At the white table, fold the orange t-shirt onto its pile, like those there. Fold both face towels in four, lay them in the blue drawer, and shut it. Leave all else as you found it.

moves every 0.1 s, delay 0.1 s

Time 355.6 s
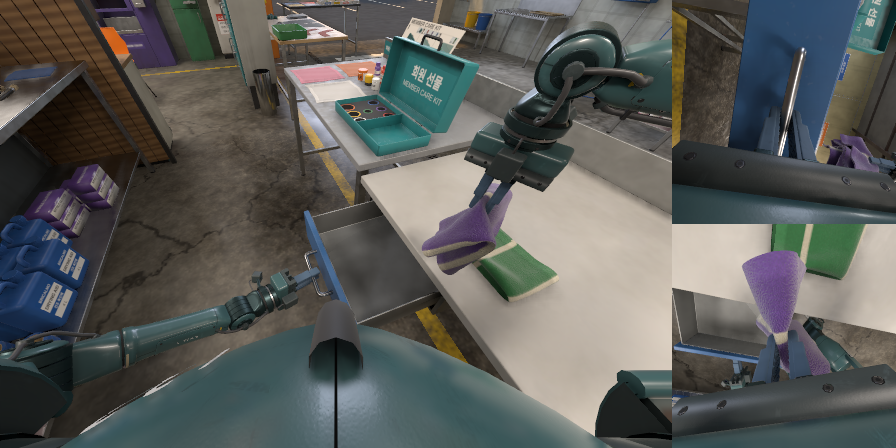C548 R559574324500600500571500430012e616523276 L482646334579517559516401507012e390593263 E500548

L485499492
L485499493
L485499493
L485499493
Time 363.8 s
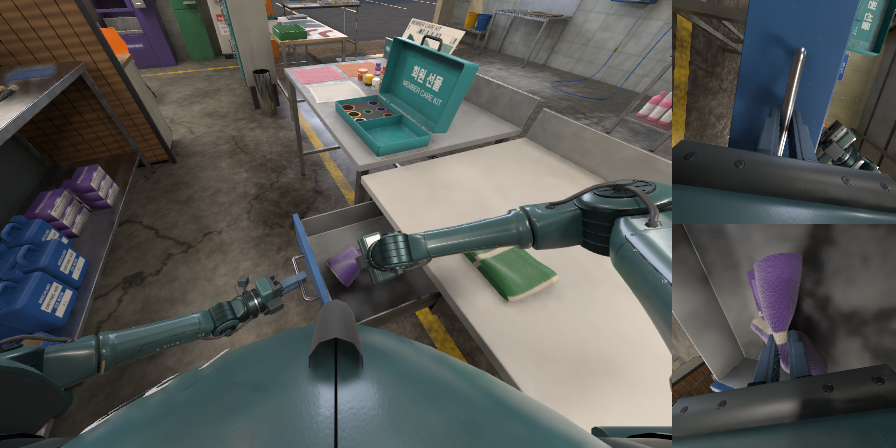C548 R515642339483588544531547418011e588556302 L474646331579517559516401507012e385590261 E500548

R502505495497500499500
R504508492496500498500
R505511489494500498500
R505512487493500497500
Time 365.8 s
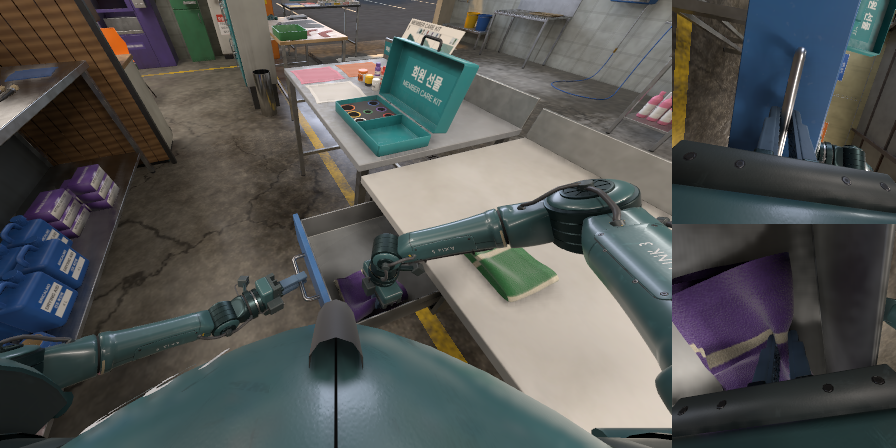C548 R524657316503600492536492407011e581558305 L474646331579517559516401507012e385590261 E500548

hold
R501503498500500500510
R501501498500500500503
R500499500500500500511
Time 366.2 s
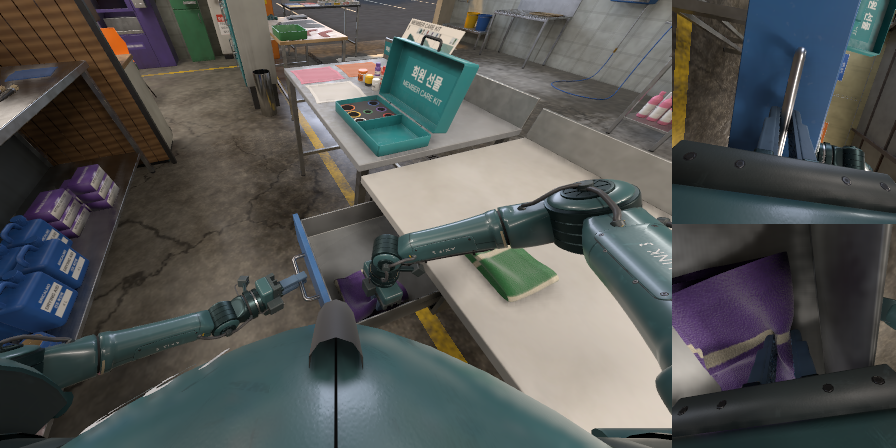C548 R524657316503600492536492407021e581558305 L474646331579517559516401507012e385590261 E500548

R500498501
R500499501501500500528
R500499502502500501500
R499499502502500501500
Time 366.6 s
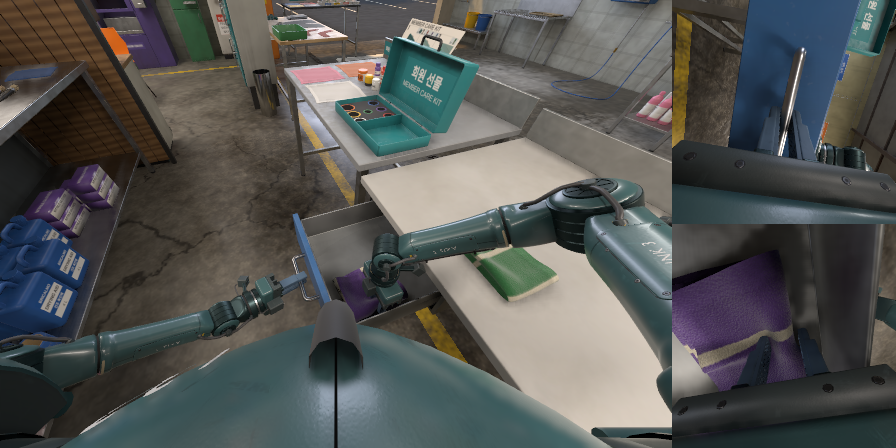C548 R524656316503600493536493407038e581557305 L474646331579517559516401507012e385590261 E500548

hold
hold
hold
R500495500502500501504
R500488500503500501505
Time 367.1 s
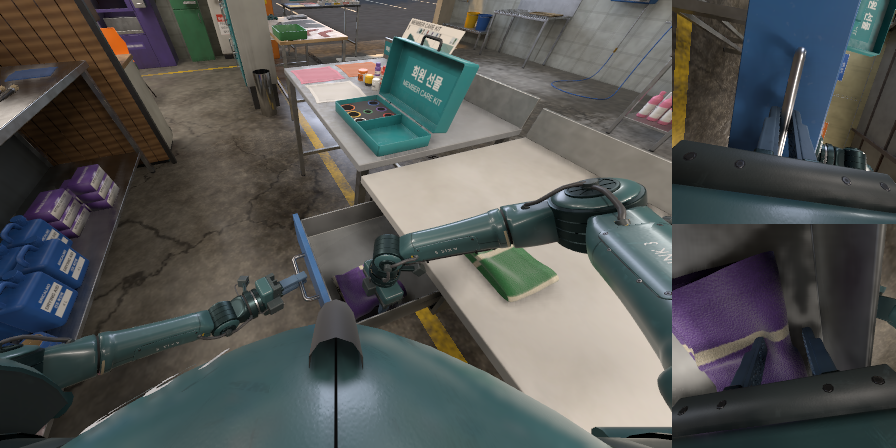C548 R524656316502600495536494407044e582557305 L474646331579517559516401507012e385590261 E500548

R500482500503500501500
R500477500502500501500
R501473500502500501500
R501471499
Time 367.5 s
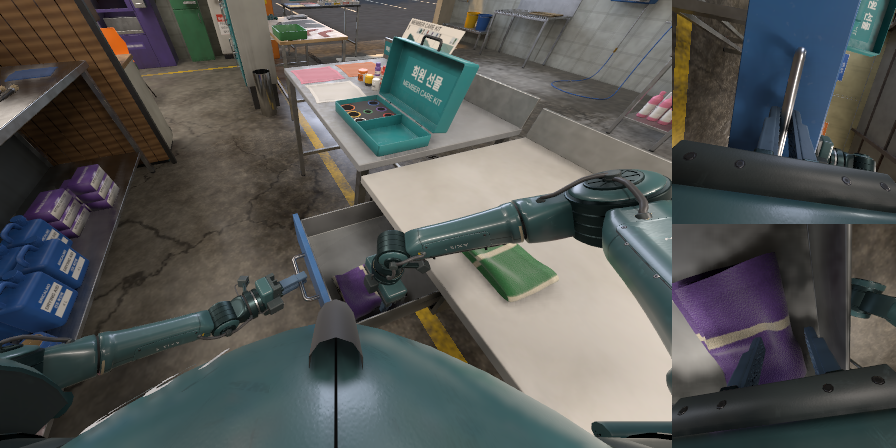C548 R524648316500600499536499407049e585553304 L474646331579517559516401507012e385590261 E500548

R501469499e506478500
R501470499500500500503e507479499
R502471499
R503470498
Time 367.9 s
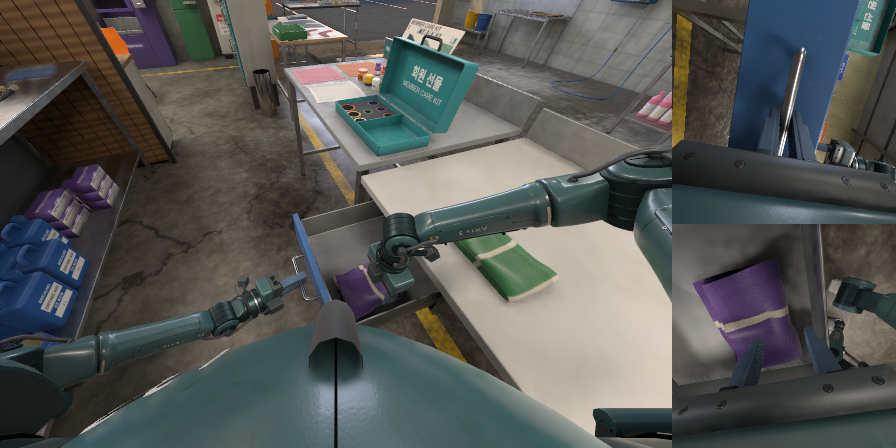C548 R524635316500600500536501407052e589544303 L474646331579517559516401507012e385590261 E500548

R505470498
R508472498
R509474498
R510477498
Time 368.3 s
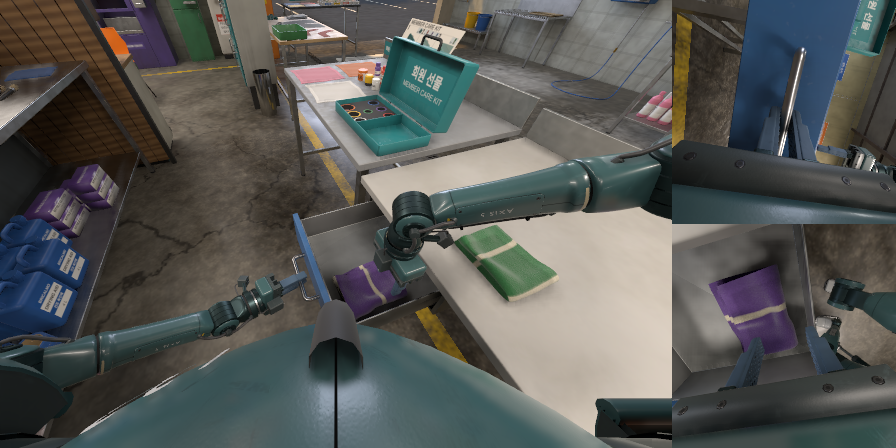C548 R526622316499600500536501407052e594537301 L474646331579516559516401507012e385590261 E500548

R509482498
R507487498
R504493499
hold
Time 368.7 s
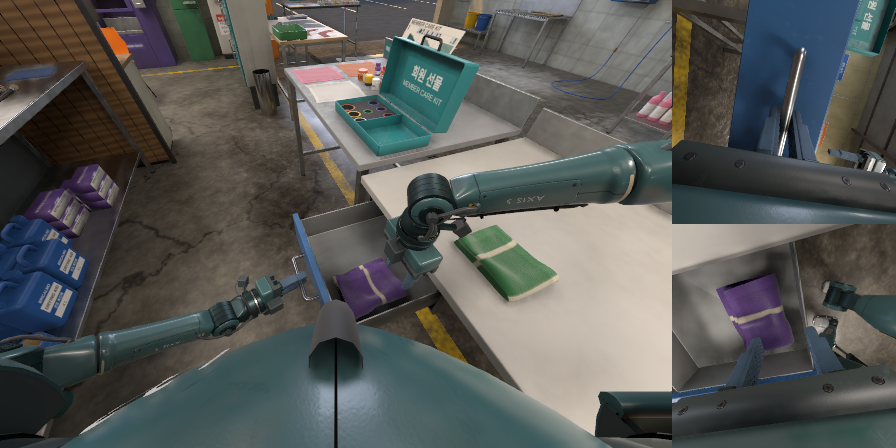C548 R530614315499600500536501407052e598533297 L474646331579516559516401507012e385590261 E500548

hold
R507496500
R514492499
R521488499
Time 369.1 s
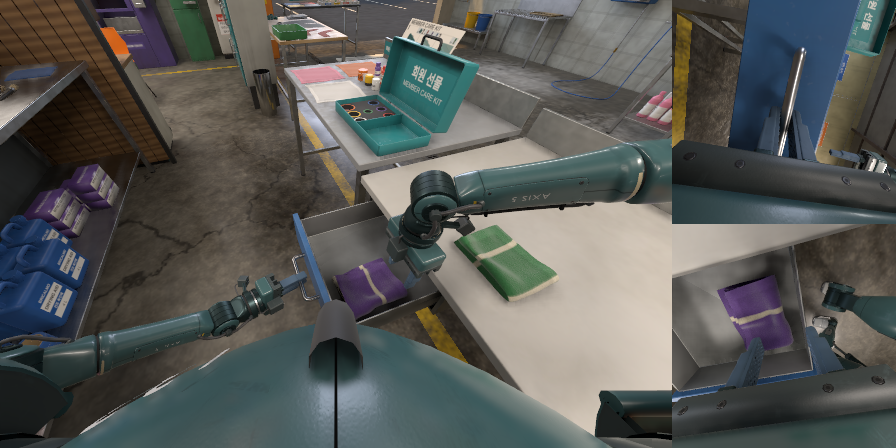C548 R531613315500600500536500407052e600532296 L474646331579517559516401507012e385590260 E500548

R526486500e520490480
R532484499501500500500
R535484498
R537487499
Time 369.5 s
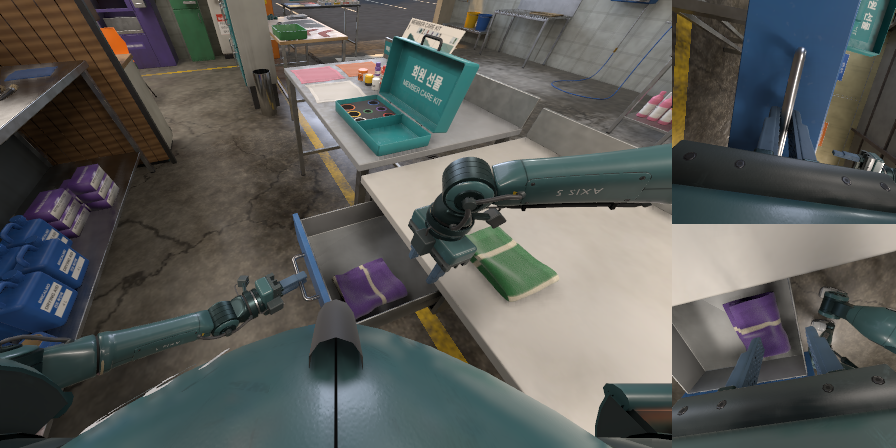C548 R542607314499600501536501407052e609529287 L474645331579516559516401507012e385590261 E500548

R538489499
R538492498501500500500
R538494498
R538496498501500500500
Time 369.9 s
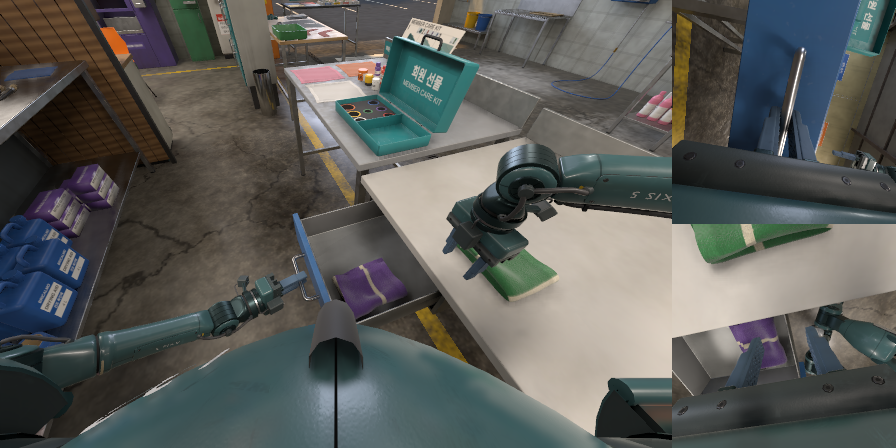C548 R556602313499600501536502407052e620530272 L474645331579516559516401507012e385590261 E500548

R540496498501500500500
R540497498502500500500
R540498499
R539499499501501500500
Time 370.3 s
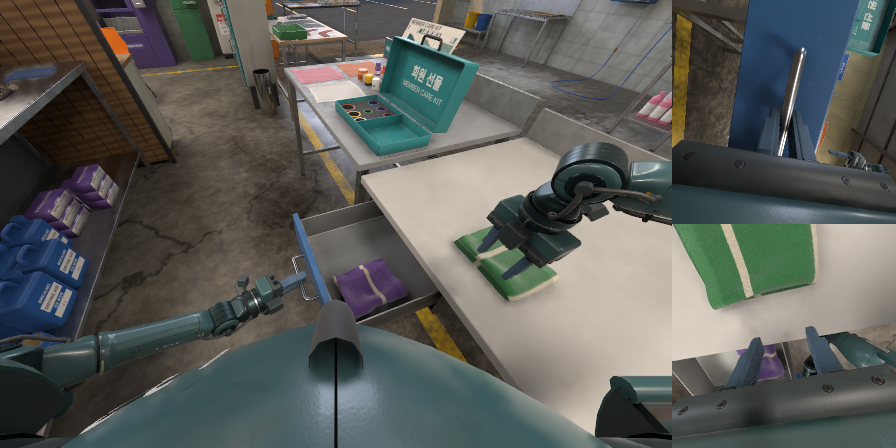C548 R576600312498600504536504407052e627534256 L474645331579516559516401507012e385590261 E500548

R539500499502500501500
R541505500503500501500
R540510501503500501500
R532514501503500501500
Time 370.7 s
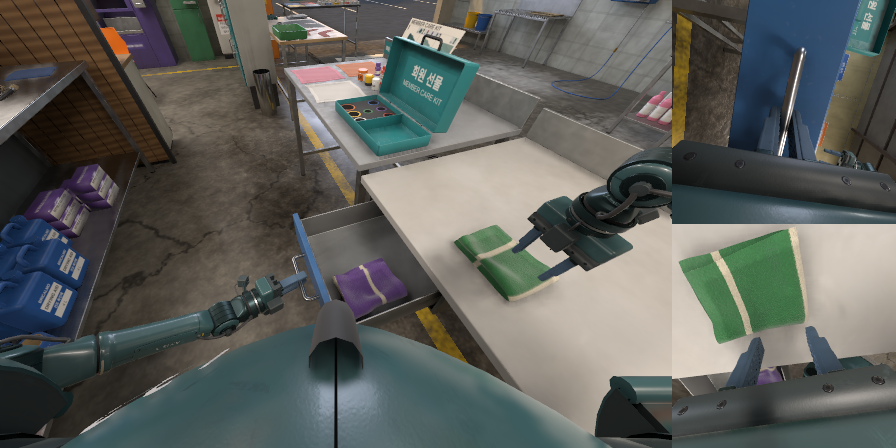C548 R593601312497600507536507407052e629538242 L474645331579517559516401507012e385590261 E500548

R522517501504500501500
R512518501504500501500
R506517501
R502511500501500500500
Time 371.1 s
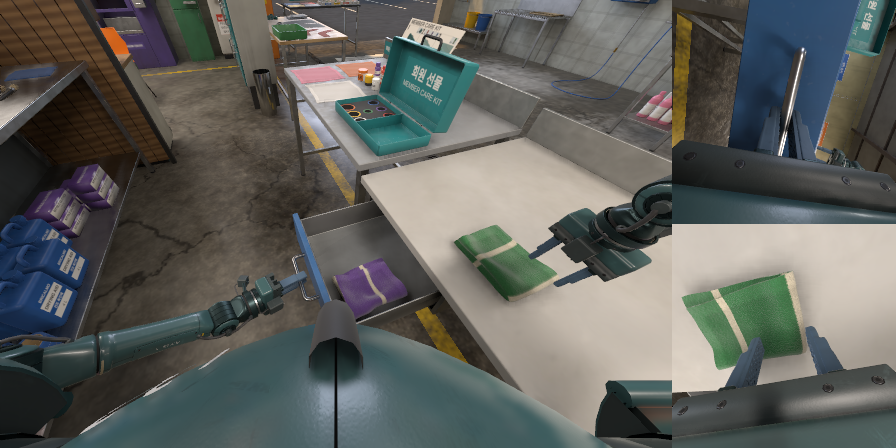C548 R604607312495599512535513407052e630540236 L474645331579517559516401507012e385590261 E500548

R500504500
hold
hold
R500502500
R500505500500500501500
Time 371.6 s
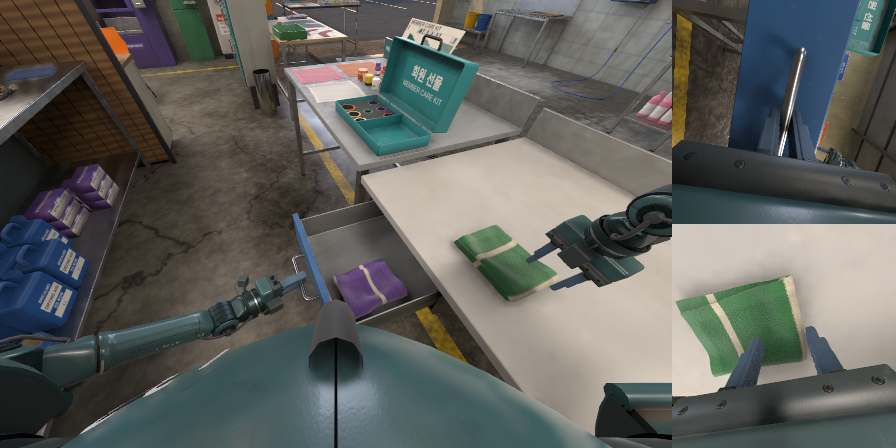C548 R604610312495599513535514407052e630540236 L474645331579517559516401507012e385590261 E500548

R501509499500500502500
R501511498499500503500
R501512498499500503500
R500513499499500503500
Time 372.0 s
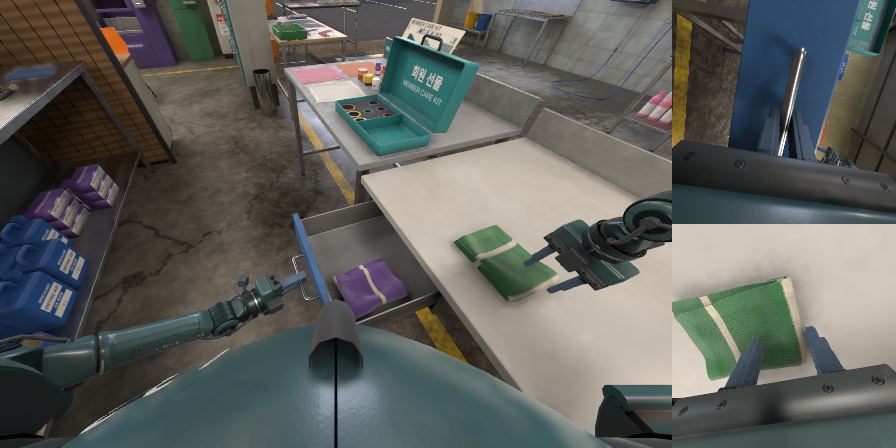C548 R605614312492599512535514407052e630540236 L474645331579517559516401507012e385590261 E500548

R500513500499500503500
R500512500499499502500
R500509500499499502500
R500506500
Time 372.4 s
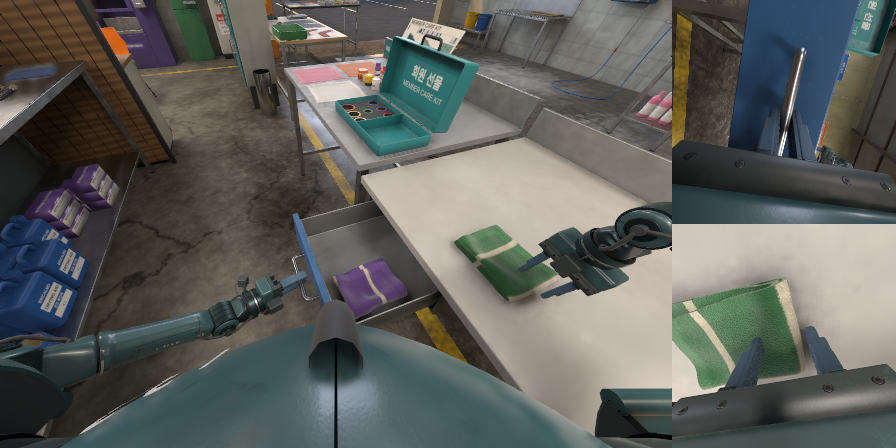C548 R605619311488599510535514407052e630540237 L474645331579517559516401507012e385590261 E500548

R500503500
R500502500
hold
hold
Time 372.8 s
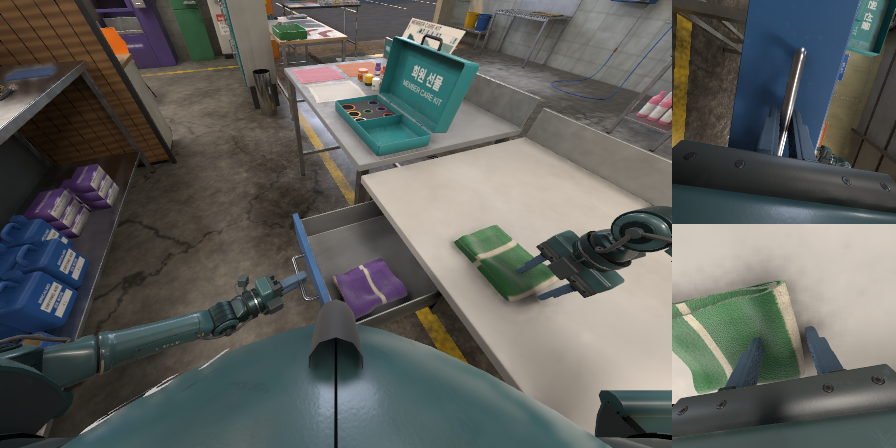C548 R605621311487599510535514408052e630540238 L474645331579517559516401507012e385590261 E500548

R500501500
R500502500
R500502500
R500502500
R500503500
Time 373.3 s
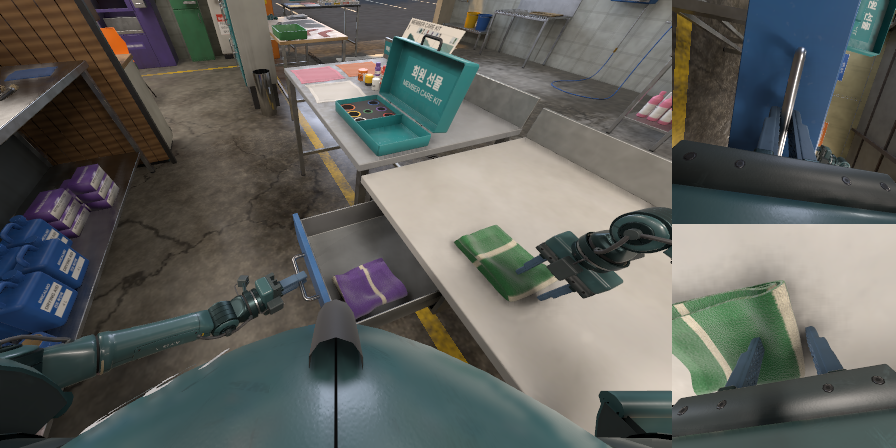C548 R605621311487599510535514408052e630540238 L474645331579517559516401507012e385590261 E500548

R500503500
hold
hold
R500502500499500500492
hold
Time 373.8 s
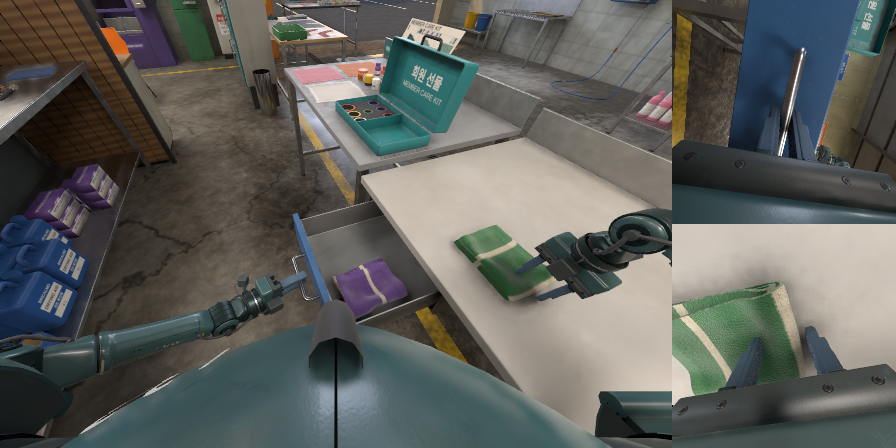C548 R605622311487599510535514408052e630540239 L474645331579517559516401507012e385590261 E500548

R500501500
hold
R501502498499500500492
hold
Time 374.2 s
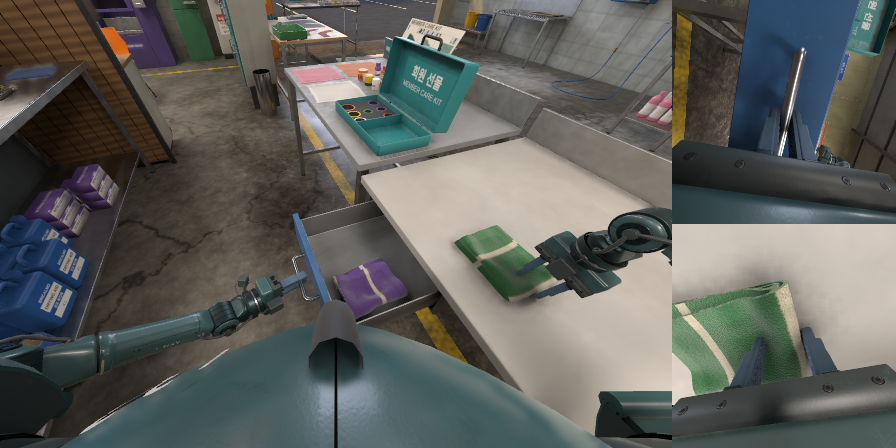C548 R604622312487599510535514408040e630540239 L474645331579517559516401507012e385590261 E500548

R501501499
hold
R501502499500500500492
hold
hold
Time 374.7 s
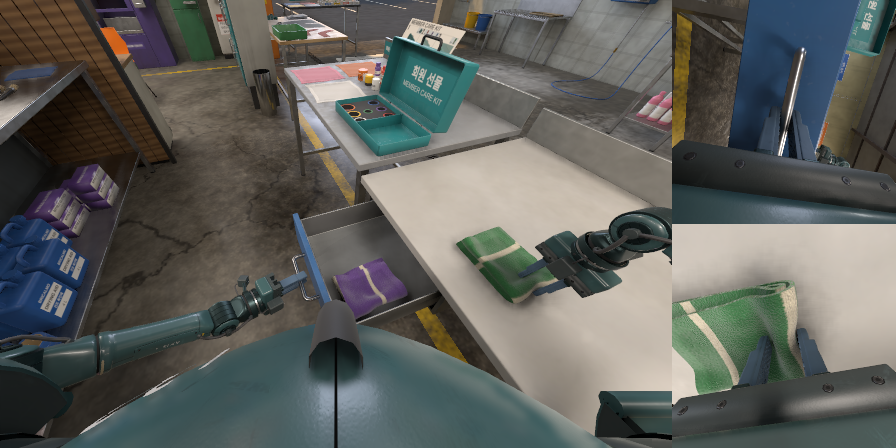C548 R604622312487599511535515408029e630540239 L474645331579517559516401507012e385590261 E500548

hold
R500501498499500500492
hold
R501501499
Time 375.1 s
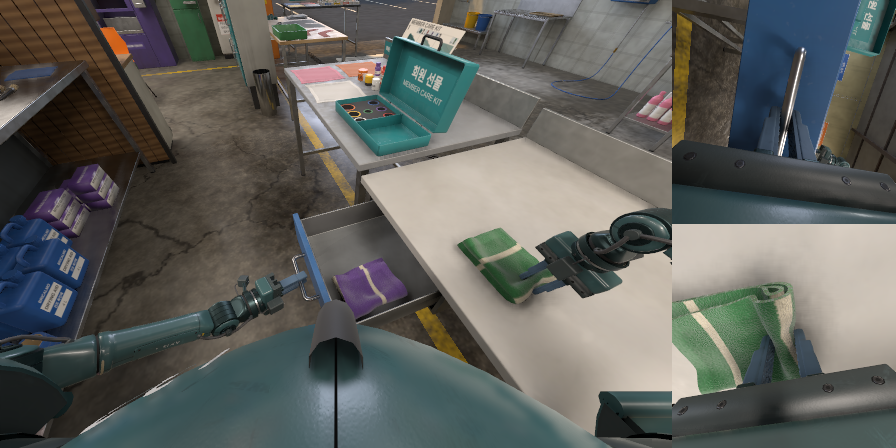C548 R604621312487599511535515408023e630540238 L474645331579517559516401507012e385590261 E500548

hold
R501501499499500500490
hold
R500501500499500500492
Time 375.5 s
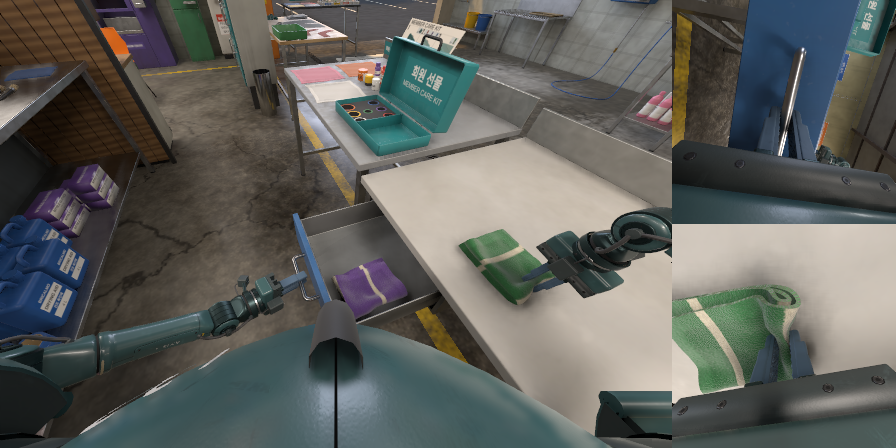C548 R605621311486599510535515408015e630540238 L474645331579517559516401507012e385590261 E500548

hold
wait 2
R500502499500500500495
R500501499
hold
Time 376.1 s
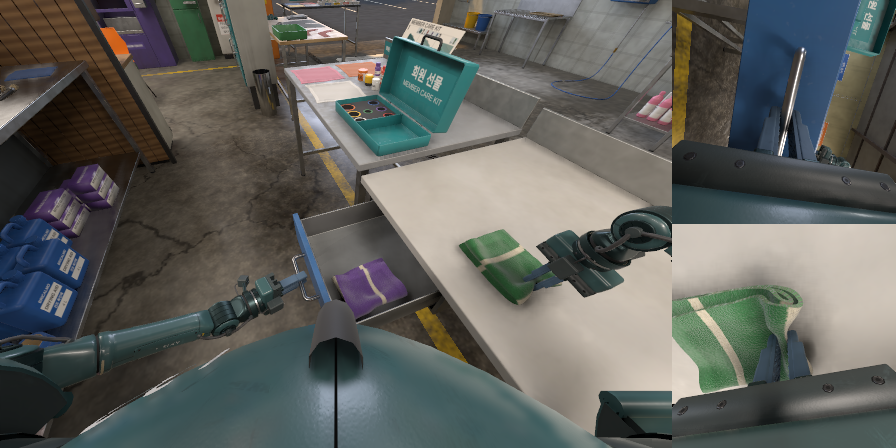C548 R605621311487599510535514407010e630540238 L474645331579517559516401507012e385590261 E500548

hold
R500496501
R499488502499500499500
R498481503
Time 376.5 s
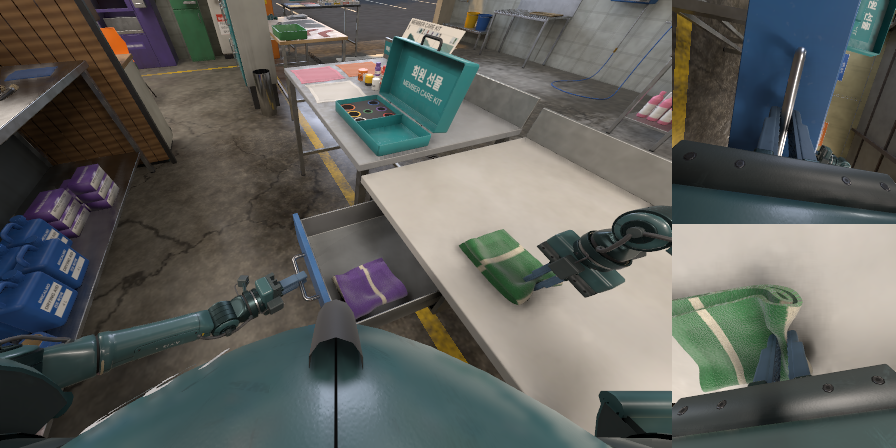C548 R605620311487599510535514407010e630540238 L474645331579517559516401507012e385590261 E500548

R498475505499500499500
R497470506498501500500
R495468508498502500500
R493467509498503499500
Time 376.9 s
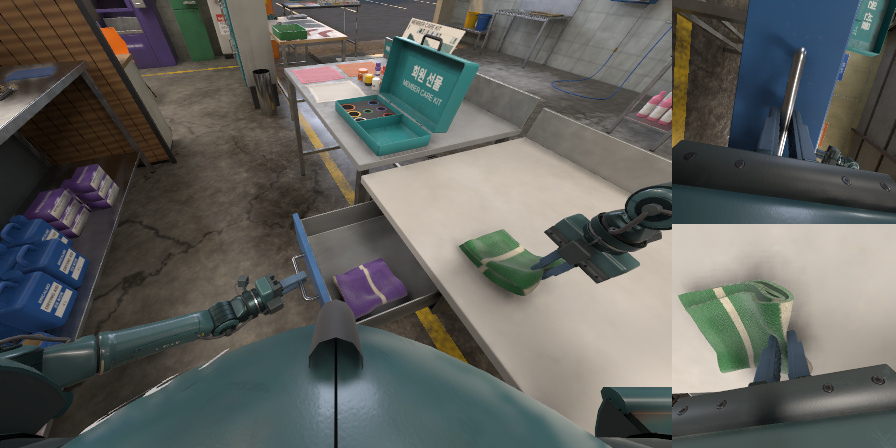C548 R604610313488599508535512407010e630540239 L474645331579517559516401507012e385590261 E500548

R492468509498504499500
R491469509498505500500
R490469510498506500500e497491514
R488469511499508500500e497489515
